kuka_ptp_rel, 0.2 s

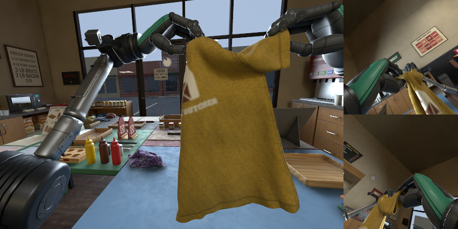R joints 79 31 -9 89 136 -53 -40, 527 -139 512, 11 99 -8, 0 8 100, 0, tips 15 43 122, 21 56 125, 4 54 124, -13 51 121, -28 52 109. L joints 109 10 -21 51 119 -81 -39, 561 2 513, -9 -84 -53, 4 53 -85, 0, tips 18 -45 121, 21 -61 125, 4 -59 124, -12 -56 122, -27 -57 109. Torso joints 142. Base. Head 8 -4. Camera 216 12 433, 97 14 -19, 13 -99 -4

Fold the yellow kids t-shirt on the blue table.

R: PTP_REL {A1 7.71, A2 2.76, A3 -3.94, A4 -4.64, A5 -2.54, A6 -4.09, A7 4.18}
L: PTP_REL {A1 -2.57, A2 0.09, A3 -0.01, A4 3.08, A5 -0.40, A6 1.09, A7 0.17}
L: GRIP(0.0)
